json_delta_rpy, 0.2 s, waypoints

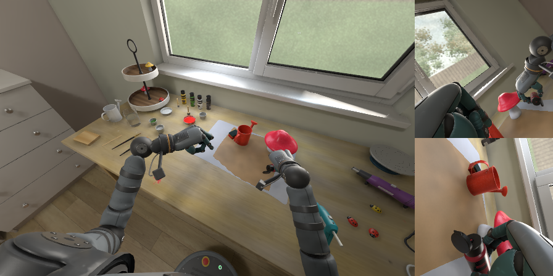R 530 -178 75, 32 -42 -85, 87 48 9, 27, tips 15 24 124, 24 66 125, 7 66 125, -10 41 58, -21 40 52. L 439 107 210, 42 -53 -74, -46 58 -67, 0, tips 21 -44 80, 17 -48 125, 6 -44 75, -10 -40 67, -22 -39 60. Camera 131 24 592, 66 20 -72, 29 -96 0

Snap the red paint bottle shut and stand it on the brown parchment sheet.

{"right": {"position": {"x": -16.1, "y": 25.9, "z": 2.6}, "rotation": {"roll": 14.2, "pitch": 1.9, "yaw": -7.9}, "grip": 0.13, "thumb": {"thumb_x": 3.1, "thumb_y": 35.7, "thumb_z": -14.1}, "index": {"index_x": -3.5, "index_y": -19.8, "index_z": -7.0}, "middle": {"middle_x": -1.3, "middle_y": -19.1, "middle_z": -8.2}, "ring": {"ring_x": -0.1, "ring_y": 0.1, "ring_z": -0.1}, "little": {"little_x": -0.3, "little_y": 1.7, "little_z": -1.5}}, "left": {"position": {"x": 0.6, "y": 0.7, "z": 0.1}, "rotation": {"roll": 0.0, "pitch": 0.4, "yaw": 0.0}, "thumb": {"thumb_x": -0.1, "thumb_y": 0.1, "thumb_z": -0.1}, "index": {"index_x": -0.4, "index_y": 0.5, "index_z": -0.4}, "middle": {"middle_x": 0.1, "middle_y": 0.1, "middle_z": -0.2}, "ring": {"ring_x": 0.0, "ring_y": 0.0, "ring_z": -0.1}, "little": {"little_x": 0.1, "little_y": 0.3, "little_z": 0.4}}}
